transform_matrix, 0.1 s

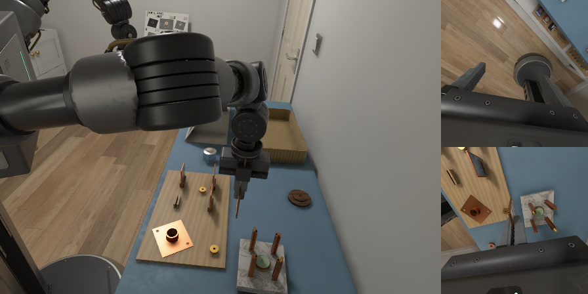R 574 -320 201, 0 0 -100, 87 -48 -1, 3. L 413 364 232, 0 0 -100, 0 -100 0, 110. Base. Camera 307 -737 667, 36 74 -56, 92 -40 7
right matrix: 0.484 0.875 -0.005 0.574 0.875 -0.484 0.004 -0.320 0.002 -0.006 -1.000 0.201; gripper: 0.003
left matrix: 1.000 0.000 0.000 0.413 0.000 -1.000 -0.001 0.364 0.000 0.001 -1.000 0.232; gripper: 0.110
base: 0.000 0.000 0.000

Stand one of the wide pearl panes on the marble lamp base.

right matrix: 0.500 0.866 -0.005 0.600 0.866 -0.500 0.004 -0.367 0.001 -0.006 -1.000 0.209; gripper: 0.000
left matrix: 1.000 0.000 0.000 0.413 0.000 -1.000 -0.001 0.365 0.000 0.001 -1.000 0.232
